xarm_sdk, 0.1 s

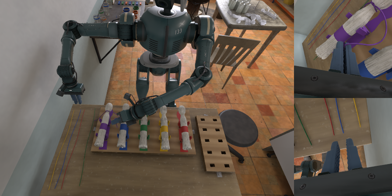R 382 -498 39, 24 0 -97, 0 -100 0, 14. L 538 -247 112, 9 -79 -60, -49 49 -72, 2. Base. Camera 838 -95 771, -56 1 -83, -2 100 2
right.set_servo_cartesian([381.7, -498.2, 38.6, -180.0, -13.6, 0.3])
right.set_gripper_position(108)
left.set_servo_cartesian([538.0, -247.0, 111.7, -129.9, -20.2, -157.4])
left.set_gripper_position(18)
base.move(0.0, 0.0, 0.0)

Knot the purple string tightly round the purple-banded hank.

right.set_servo_cartesian([396.5, -498.7, 20.8, -180.0, -7.2, 1.3])
left.set_servo_cartesian([539.8, -242.9, 117.7, -129.9, -20.2, -157.4])
left.set_gripper_position(327)
